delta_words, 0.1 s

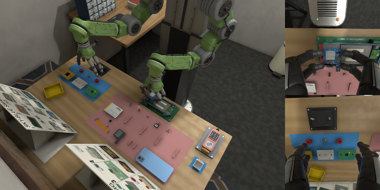R -288 783 818, 0 100 0, 79 0 -61, 126, tips 18 -74 147, 18 74 147, -18 74 147, -18 -74 147. L 65 851 661, -4 100 2, 78 4 -62, 40, tips 18 28 130, 18 -28 130, -18 -27 130, -18 28 130. Base. Camera 889, 1 79 62, 100 -1 0

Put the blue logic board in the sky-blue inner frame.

R right 0i500500500m500500500 L right 4 down 8 away 9 tipaway 1 close 2t500499500i500501500m500500501r500500500 B500500500
